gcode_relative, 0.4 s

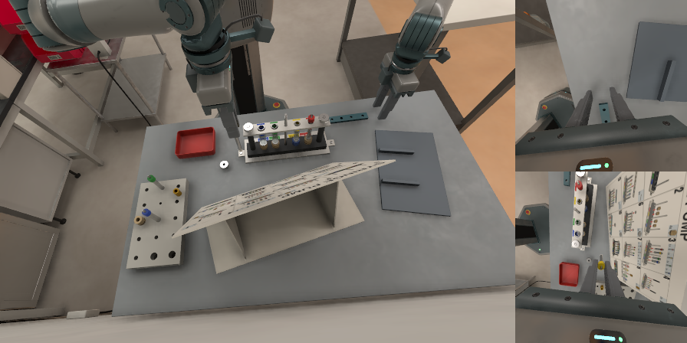R 659 -150 258, 0 0 -100, 97 -25 -1, 16. L 591 330 27, 0 0 -100, 97 -25 0, 42. Camera 992 -162 659, -47 6 -88, 32 94 -10

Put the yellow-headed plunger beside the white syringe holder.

T1 G91 G1 X25.7 Y-87.4 Z-15.7 A0.0 B0.0 C0.0 S0.3
T2 G91 G1 X0.0 Y-0.4 Z0.2
